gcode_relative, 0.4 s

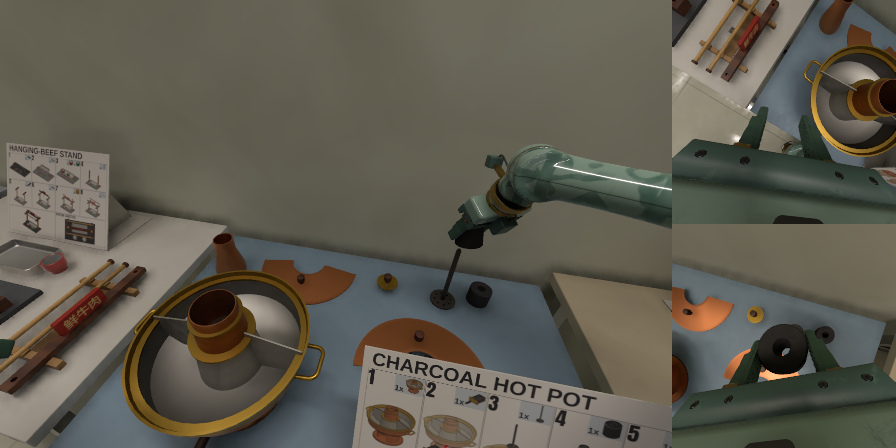R 546 -436 265, 46 -1 -89, -1 -100 1, 57. L 447 338 323, 46 -9 -88, -18 -98 0, 44. Base. Head -16 36. Camera 153 -24 643, 78 -22 -59, -28 -96 0

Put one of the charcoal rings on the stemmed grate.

T1 G91 G1 X7.4 Y-9.3 Z-10.5 A0.0 B-11.5 C-9.2 S46.8
